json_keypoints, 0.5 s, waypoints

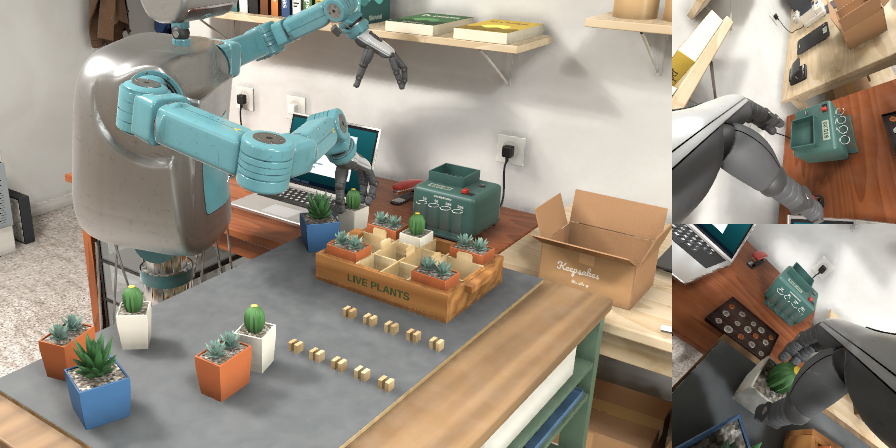R 447 -16 85, 0 0 -100, 56 83 0, 62, tips 15 9 125, 21 85 126, 4 85 125. L 468 400 264, 0 0 -100, -100 0 0, 96, tips 15 12 123, 21 -106 124, 4 -106 125. Base. Camera 611 -1666 695, -11 92 -37, 99 12 1
{"right": {"points": [447.2, -16.6, 204.5, 423.7, -50.2, 84.6, 469.7, 17.3, 84.5], "thumb": [15.3, 8.6, 124.6], "index": [21.2, 84.9, 125.7], "middle": [3.7, 85.5, 125.4]}, "left": {"points": [468.1, 400.0, 384.2, 410.5, 400.5, 264.1, 526.5, 400.3, 264.4], "thumb": [15.2, 12.0, 123.1], "index": [21.2, -105.7, 124.2], "middle": [4.1, -106.2, 125.3]}, "base": [0.0, 0.0, 0.000]}

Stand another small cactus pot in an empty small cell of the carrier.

{"right": {"points": [446.6, -16.9, 193.5, 425.5, -47.6, 73.4, 468.1, 14.8, 73.7], "thumb": [15.3, 12.6, 124.6], "index": [21.2, 81.9, 125.7], "middle": [3.7, 81.5, 125.4]}, "left": {"points": [468.0, 399.9, 384.2, 410.3, 400.4, 264.0, 526.3, 400.2, 264.4]}, "base": [-0.1, -0.2, 0.000]}
